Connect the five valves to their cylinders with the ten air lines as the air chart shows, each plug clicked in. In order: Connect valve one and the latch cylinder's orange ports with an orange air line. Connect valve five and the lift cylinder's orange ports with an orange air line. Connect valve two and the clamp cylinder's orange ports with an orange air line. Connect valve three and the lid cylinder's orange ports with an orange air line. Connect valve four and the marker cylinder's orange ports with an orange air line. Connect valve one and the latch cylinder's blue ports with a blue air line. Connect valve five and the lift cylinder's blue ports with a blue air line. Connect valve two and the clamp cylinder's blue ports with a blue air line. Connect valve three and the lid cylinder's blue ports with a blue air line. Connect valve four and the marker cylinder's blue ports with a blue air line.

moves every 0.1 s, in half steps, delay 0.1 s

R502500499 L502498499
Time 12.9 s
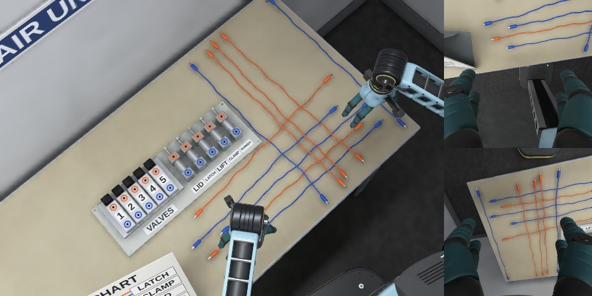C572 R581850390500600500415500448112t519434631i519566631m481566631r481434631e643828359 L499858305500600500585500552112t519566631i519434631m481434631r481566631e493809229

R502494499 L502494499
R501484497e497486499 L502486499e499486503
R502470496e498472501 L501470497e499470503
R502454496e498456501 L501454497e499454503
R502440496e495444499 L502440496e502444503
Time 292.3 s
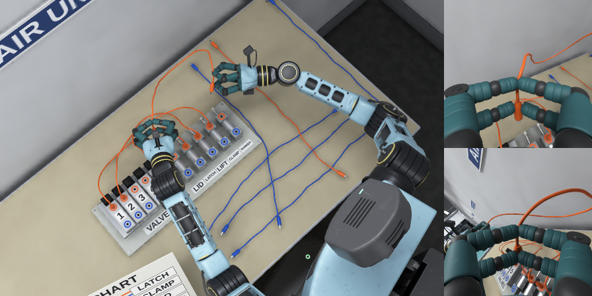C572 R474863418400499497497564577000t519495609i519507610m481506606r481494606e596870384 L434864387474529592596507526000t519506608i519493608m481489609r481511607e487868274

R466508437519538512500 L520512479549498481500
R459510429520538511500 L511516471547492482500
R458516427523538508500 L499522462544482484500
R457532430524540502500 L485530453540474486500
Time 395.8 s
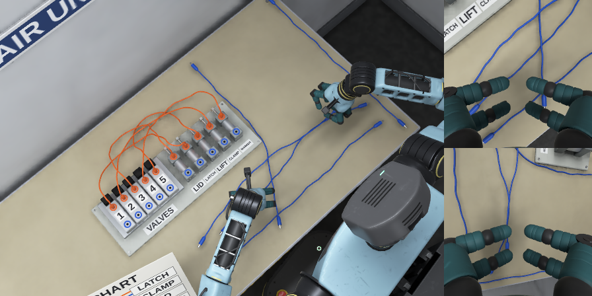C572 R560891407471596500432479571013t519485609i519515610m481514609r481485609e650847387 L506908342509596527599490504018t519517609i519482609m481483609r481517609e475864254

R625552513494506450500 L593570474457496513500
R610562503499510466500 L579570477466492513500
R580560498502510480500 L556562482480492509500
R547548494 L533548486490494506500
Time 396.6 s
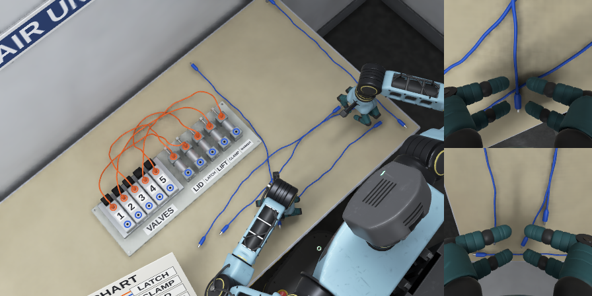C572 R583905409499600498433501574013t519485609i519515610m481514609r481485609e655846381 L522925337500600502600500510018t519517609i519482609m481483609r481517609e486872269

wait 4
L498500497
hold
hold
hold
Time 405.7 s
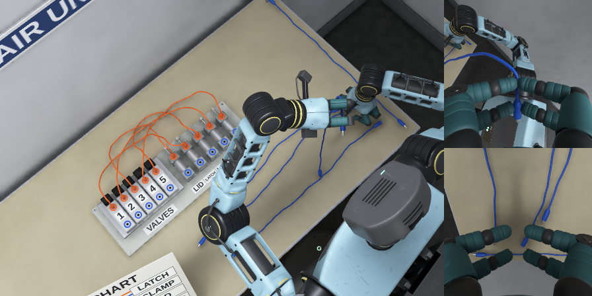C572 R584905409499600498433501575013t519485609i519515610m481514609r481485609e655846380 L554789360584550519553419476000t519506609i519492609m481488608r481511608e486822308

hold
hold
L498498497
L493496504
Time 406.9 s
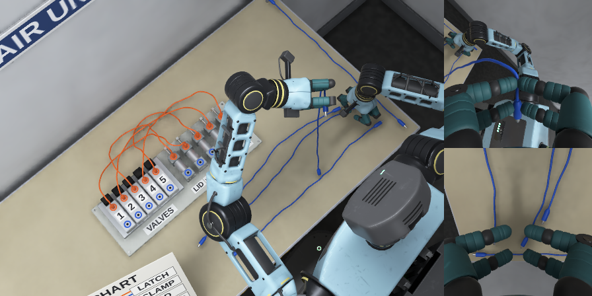C572 R584905409499600498433501575013t519485609i519515610m481514609r481485609e655846380 L545788371585550518553419476000t519506609i519492609m481488608r481511608e487816309

L502504476
L513506454
L519510436501500502500
L507528420500498507500
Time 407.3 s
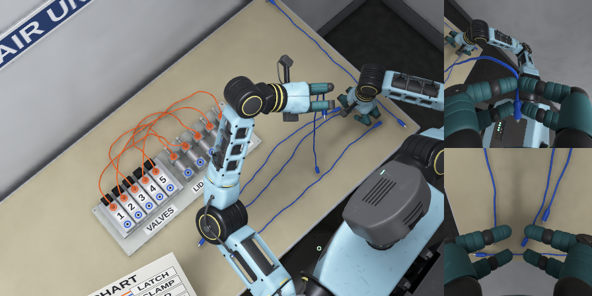C572 R584905409499600498433501575013t519485609i519515610m481514609r481485609e655846380 L545789368584550519554419476000t519506609i519492609m481488608r481511608e485817307

L490550411499496514500
L462568409499494522500
L439576413501494525500
L426584420506494522500
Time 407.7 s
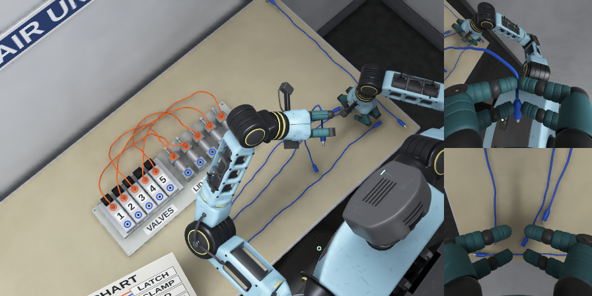C572 R584905409499600498433501575013t519485609i519515610m481514609r481485609e655846380 L543797355579557522561424477000t519506609i519492609m481488608r481511608e477824300

L423592422513496518500
L422598425519498512500
L422600425522500510500
L420602426521502509500
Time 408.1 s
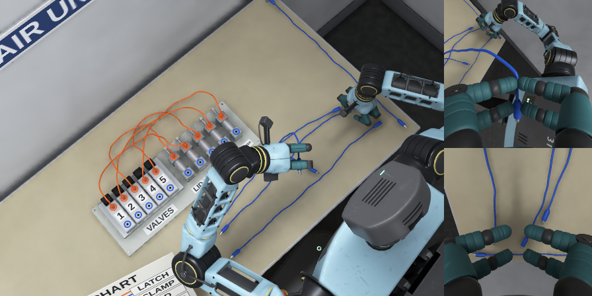C572 R584905409499600498433501575013t519485609i519515610m481514609r481485609e655846380 L530812343573561529568431474000t519506609i519492609m481488608r481511608e469836286

L420602426521502509500
L420600426517502509500e511582367
L419600424512498509500e521570364
L419600424506492510500
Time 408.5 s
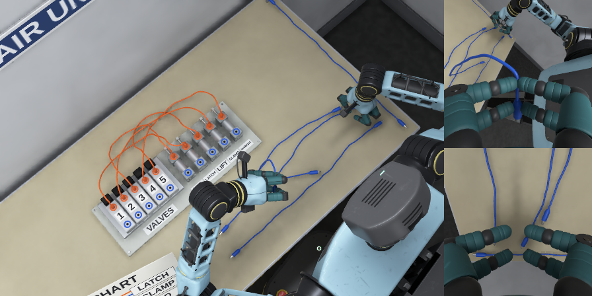C572 R584905409499600498433501575013t519485609i519515610m481514609r481485609e655846380 L518827333571560536570437466000t519506609i519492609m481488608r481511608e467851264

L421600423498486513500
L422600425489484518500
L425602426485484522500
L425602430482488529500
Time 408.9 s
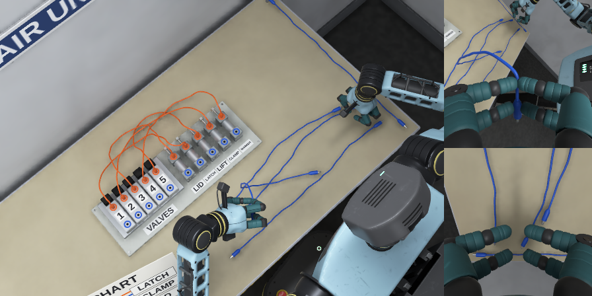C572 R583905409499600498433501575013t519485609i519515610m481514609r481485609e655846380 L503845320564564542577442472000t519506609i519492609m481488608r481511608e472859241

L427600433482492533500e528486412
L434590441487500533500
L443576452490504531500
L457556465495506524500
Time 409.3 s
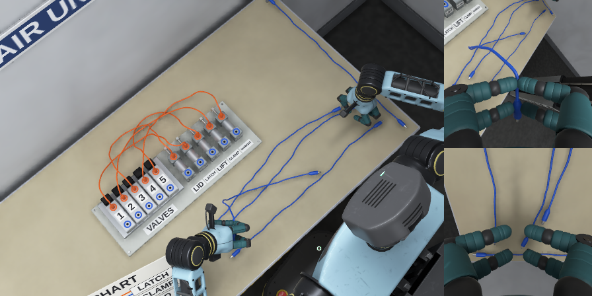C572 R583905409499600498433501575013t519485609i519515610m481514609r481485609e655846380 L492861310551577539586454479000t519506609i519492609m481488608r481511608e477857225

L470538476496506516500
L485522486
L493510492499502505500
hold
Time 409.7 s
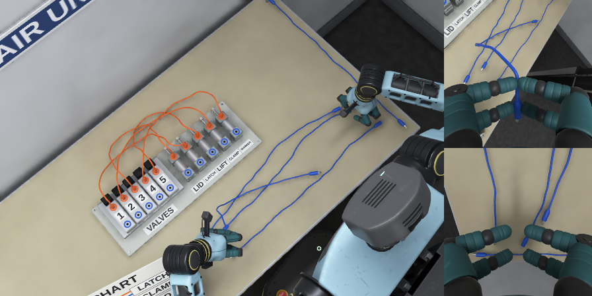C572 R583905409499600498433501575013t519485609i519515610m481514609r481485609e655846381 L487867306545582536589461477000t519506609i519492609m481488608r481511608e479856220

hold
hold
hold
hold
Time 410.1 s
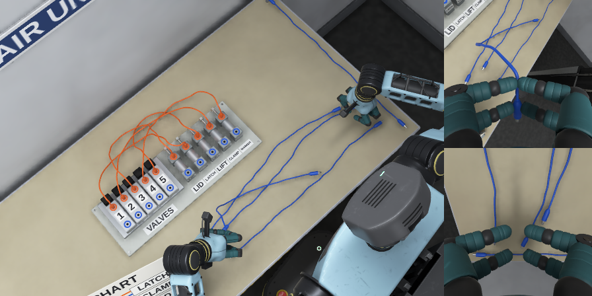C572 R583905409499600498433501575013t519485609i519515610m481514609r481485609e655846381 L486868306544582536589462477000t519506609i519492609m481488608r481511608e479856220

L502500499
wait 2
R494500490501504502500
R484504479501508502500
R465510460501516502500
R447516440500522500500
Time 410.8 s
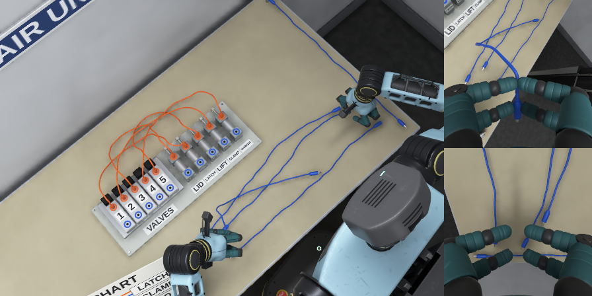C572 R582906408499600499435500576013t519485609i519515610m481514609r481485609e654847381 L486868306544582536589462477000t519506609i519492609m481488608r481511608e479856220

R428524419500530500500
R415530401500538500500e439544535
R409538393501542502500e424586509
R403544387499542503500e411620477
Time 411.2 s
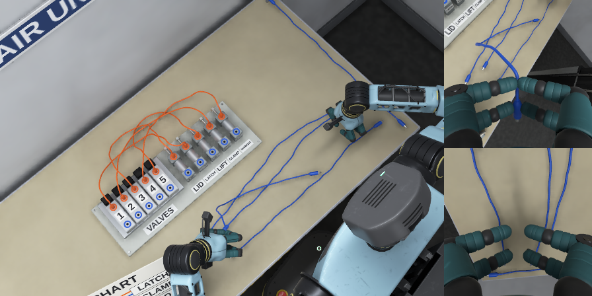C572 R572909396500600499447500585013t519485609i519515610m481514609r481485609e648848387 L486868306544582536589462477000t519506609i519492609m481488608r481511608e479856220

R399548385500542504500
R400550387499540503500
R409548398501536502500
R422544413501530502500
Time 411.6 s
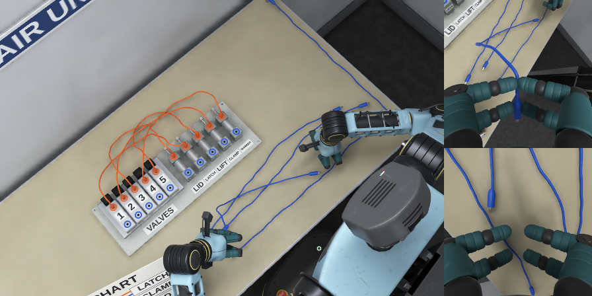C572 R557917379499600500469500595013t519485609i519515610m481514609r481485609e633868382 L486868306544582536589462477000t519506609i519492609m481488608r481511608e479856220

R444534435501522502500
R465524455499516503500
R482514476 L504498500
R494506490499504503500
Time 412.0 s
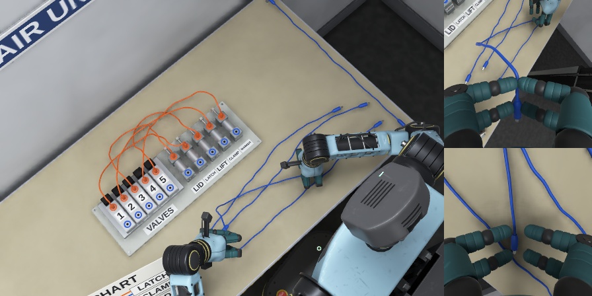C572 R546923367499600500483499598013t519485609i519515610m481514609r481485609e622878374 L486868306544582536589462477000t519506609i519492609m481488608r481511608e479856220

hold
hold
hold
hold
hold
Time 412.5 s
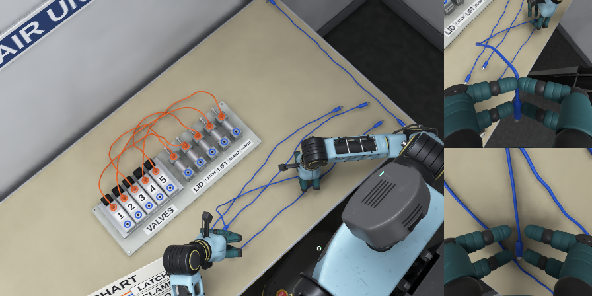C572 R544925365498600500485500599013t519485609i519515610m481514609r481485609e621879373 L486868306544582536589462477000t519506609i519492609m481488608r481511608e480856220

R504500502
hold
hold
R503500501
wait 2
R504508500500502500500
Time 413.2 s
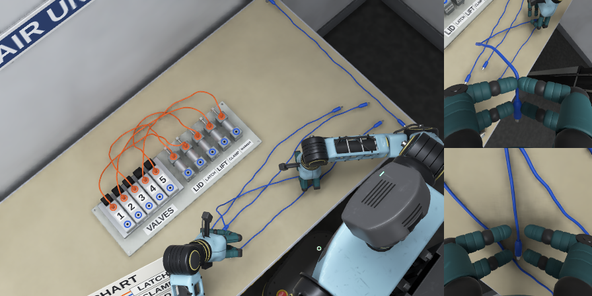C572 R545925366498600500485500599013t519485609i519515610m481514609r481485609e621879373 L486868306544582536589462477000t519506609i519492609m481488608r481511608e480856220

R505516501
R505522501
R504524500
R503522501
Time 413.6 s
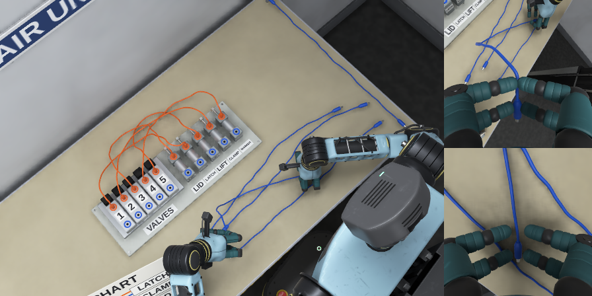C572 R545927366498600500486500599013t519485609i519515610m481514609r481485609e622879373 L486868306544582536589462477000t519506609i519492609m481488608r481511608e480856220

R502522499
R503518501
R503514501
R502510503
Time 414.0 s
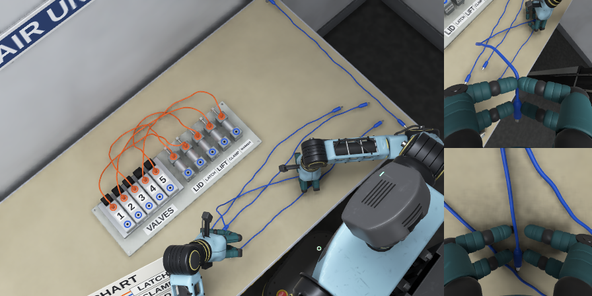C572 R545931366498600500486500599013t519485609i519515610m481514609r481485609e622879372 L486868306544582536589462477000t519506609i519492609m481488608r481511608e480856220

R501510506m500501500
Rm500501501
hold
hold
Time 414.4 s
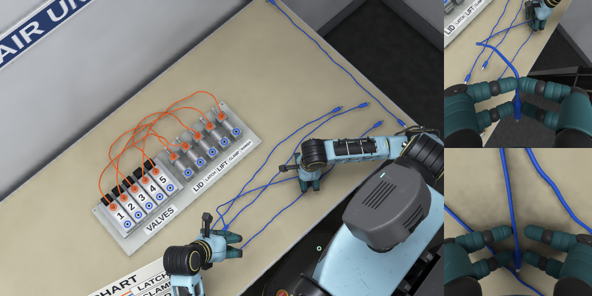C572 R545931366498600500486500599013t519485609i519514609m481514608r481485608e622879372 L486868306544582536589462477000t519506609i519492609m481488608r481511608e479856220

Rt500505501i500495501m500496502r500504502
Rm500496501r500504501
Rm500496501r500504501
Rt500505500i500495500m500501501r500498501
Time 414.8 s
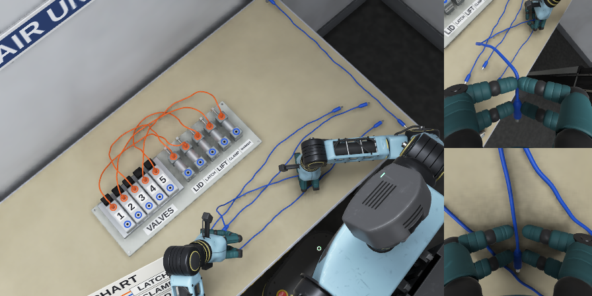C572 R545931367498600500486500599006t519489609i519511609m481512608r481487608e622879372 L486868306544582536589462477000t519506609i519492609m481488608r481511608e479856220

Rt500505500i500495500
Rt500505500i500495500
Rt500501500i500499500m500500501r500500501
Rt500502499i500496498m500497499r500504499
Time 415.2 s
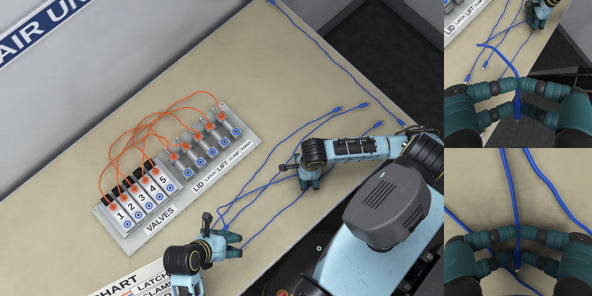C572 R545931367498600500486499599000t519492609i519509609m481512608r481487608e622879372 L486868306544582536589462477000t519506609i519492609m481488608r481511608e479856220

Rt500503497i500495496m500495497r500505497
R503508501r500505498
R503504501t500503498i500495497
R503500501
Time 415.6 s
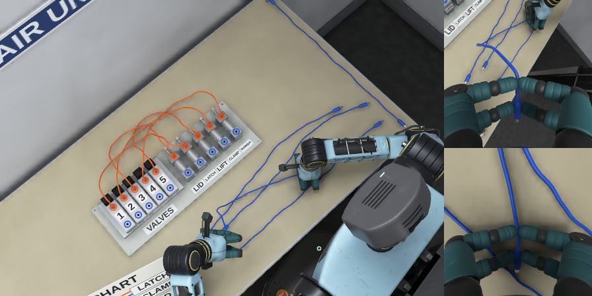C572 R545931367498600500486499599000t519492608i519508608m481511607r481488607e622879372 L486868306544582536589462477000t519506609i519492609m481488608r481511608e479856220

R503496501
R503490501
R503484501m500496498
R503478501
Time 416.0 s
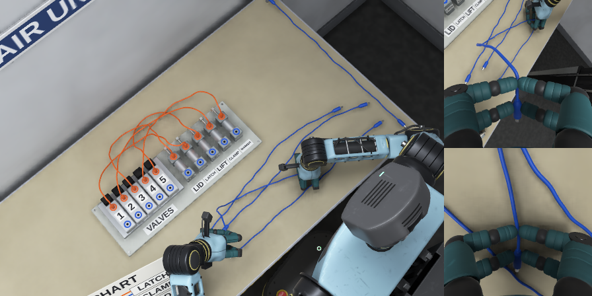C572 R545930367498600500486500599000t519492609i519508609m481511608r481488608e622879373 L486868306544582536589462477000t519506609i519492609m481488608r481511608e479856220

R502476499
R502476499
R502478499
R502484499
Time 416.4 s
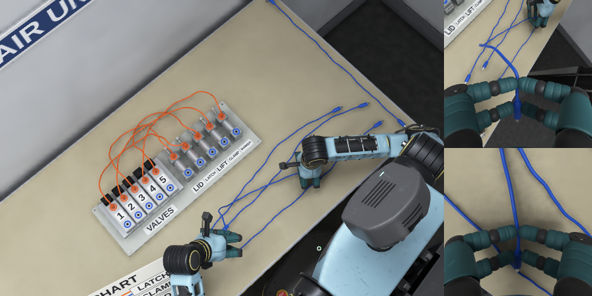C572 R545926367498600500486500599000t519492609i519508609m481511608r481488608e622879373 L486868306544582536589462477000t519506609i519492609m481488608r481511608e479856220

hold
hold
hold
hold
R501486502498502501500 L497498502
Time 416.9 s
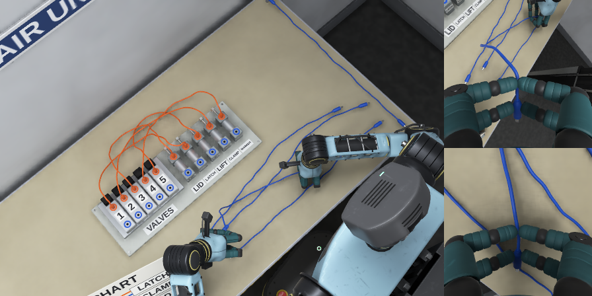C572 R545925367498600500486500599000t519492609i519508609m481511608r481488608e622879373 L486868306544582536589462477000t519506609i519492609m481488608r481511608e480856220

R500470504497502502500 L491496505504498500500
R501444509488502507500 L482490508516496500500
R501426513479502512500 L476486511529494502500
R505418516468500516500e522478526 L474482515541494504500
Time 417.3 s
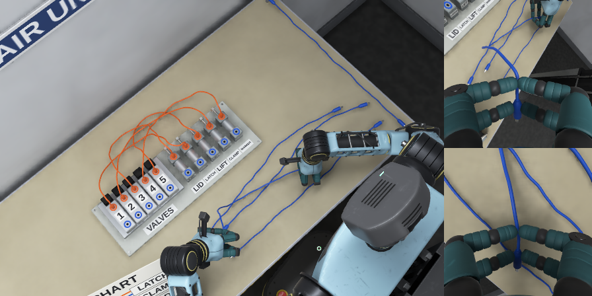C572 R545919368496600496487503599000t519492609i519508609m481511608r481488608e622878374 L484867307544580540590463476000t519506609i519492609m481488608r481511608e480856220

R507416517463500519500e531466538 L476480518548496507500
R506412519460502523500e535466533 L476482526551496512500
R505408520459506526500e534472522 L475484533550496519500
R499404522460512527500e532470523 L473488541549494525500
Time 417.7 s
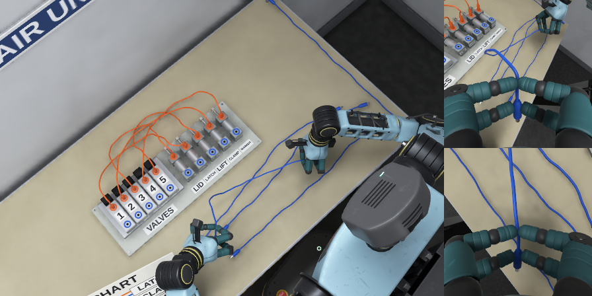C572 R545905370485596477487521597000t519492609i519508609m481511608r481488608e626874379 L480864311540568561592474470000t519506609i519492609m481488608r481511608e486861217

R494402522466516524500e523472524 L471492546545492530500
R490402527473520520500 L472498551541488534500
R487404530478522515500 L469502555537484536500
R483406535486524508500e485474538 L468504557532478539500
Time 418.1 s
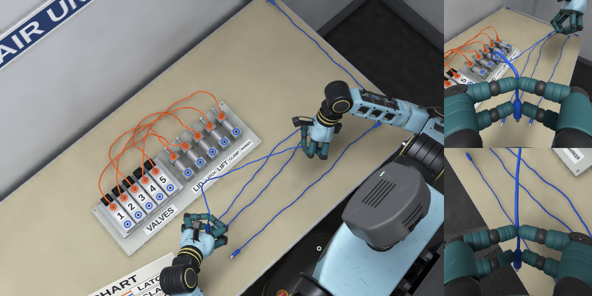C572 R544889374470587462492537592000t519492609i519508609m481511608r481488608e630870382 L474862320527556578595497470000t519506609i519492609m481488608r481511608e493868219

R479408540491528501500e479462556 L464504558527472540500
R477414543495530496500e479446568 L461502552525468539500
R476422546499532494500e476446562 L458500547523464535500
R472430548501532495500e470454552 L452496541522462534500
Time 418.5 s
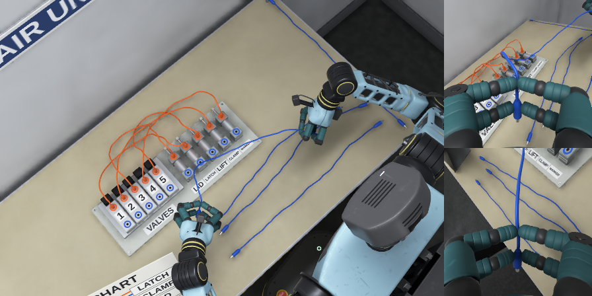C572 R540875381464586463506541591000t519492609i519508609m481511608r481488608e627864390 L467863329503547588597521485000t519506609i519492609m481488608r481511608e498873221

R469436546504532495500e461462545 L447494535519458533500
R461440548506532494500e461456548 L439492530518456531500
R454446549506532494500e454456545 L433490527514452529500
R447448551507534496500 L423488523508450523500
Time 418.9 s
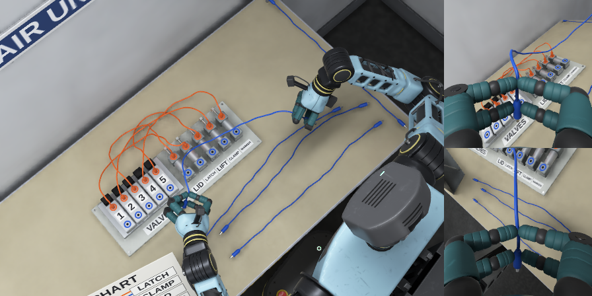C572 R534864389461588472523539589000t519492609i519508609m481511608r481488608e622857398 L457862335475535590592538510000t519506609i519492609m481488608r481511608e503878226

R436452553508534498500 L414486524503448517500
R421456552510534501500 L405482523495446507500
R408460553514532504500 L396480523489446502500
R396466555518530508500 L390480526485448490500
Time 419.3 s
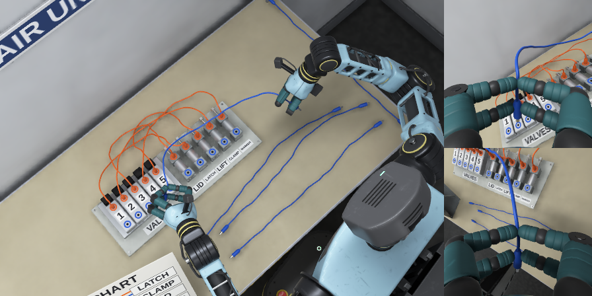C572 R523857398459589483541535585000t519493609i519508609m481511608r481488608e611852404 L442860339448532579582546535000t519506609i519492609m481488609r481511608e506883239

R383474558524526514500 L386482531483452482500
R373486557530520520500 L388484539481460472500
R366496552536514526500 L397486545481468467500
R364508544540506530500 L412492551481476463500
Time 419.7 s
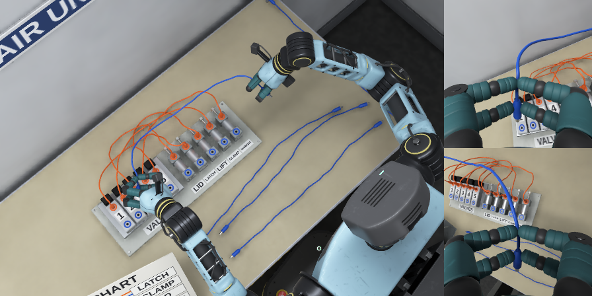C572 R504853409452588500550528582000t519493609i519508608m481511608r481488608e595849405 L423859344435545561576542551000t519506609i519492609m481488609r481511608e498881260

R367518537544498532500 L426498556485484462500
R380528532545490534500 L449506559489492465500
R397536529543484535500 L470514564495500468500
R419544528540478537500 L491524565503506473500
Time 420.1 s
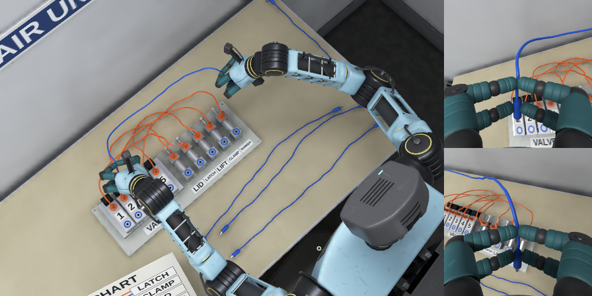C572 R482856416438576518546516588000t519493609i519508608m481511608r481488608e584849403 L411860354441563551579530554000t519506609i519492609m481488609r481511608e487870277

R442552527534472538500 L507530565510510478500
R466554524526468541500 L526536561518514483500
R487558521519466542500 L540542558527516487500
R507558517509466543500 L553546552537516492500
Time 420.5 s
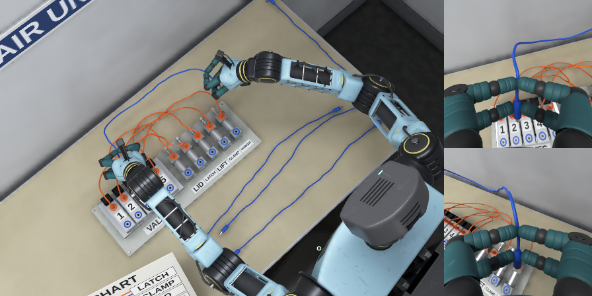C572 R471864421421559519529508595000t519493609i519508608m481511608r481488608e586855400 L412865365453566558585517550000t519506609i519492609m481488609r481511608e486864284

R524556509500468544500 L563548545545516495500
R536554498491472544500 L568546535551516496500
R541550488485478546500 L570546522552516498500
R541548472478484545500 L568546510552514502500
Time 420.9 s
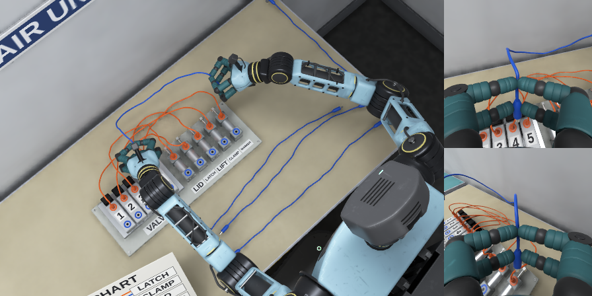C572 R474872421408539503508513599000t519493608i519507608m481511608r481488608e597860399 L422873373461551576590502544000t519506609i519492609m481488609r481511608e494872282

R538546457473492545500 L563544496552512507500
R529544437473504545500 L552542482549504513500
R516542424474516543500 L536538466544496521500
R503538417479528535500 L513534451538484526500
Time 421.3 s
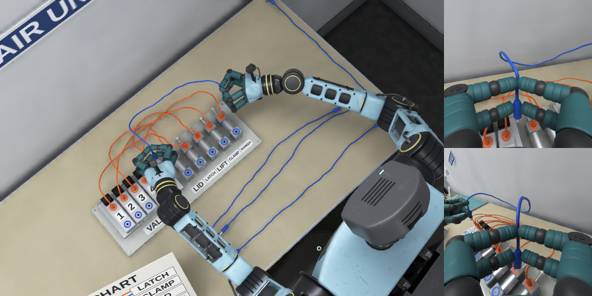C572 R479878416402517494499526596000t519493608i519507608m481511608r481488608e605869391 L431879374464530589592495539000t519506609i519492609m481488609r481511608e506881274

R491532415484536525500e506554418 L493528444531474530500
R479524420494538517500e502506492 L476526438524466534500
R475520429500540512500e488484528 L464524438518462536500
R474522439507540505500e472490519 L454522436513458534500
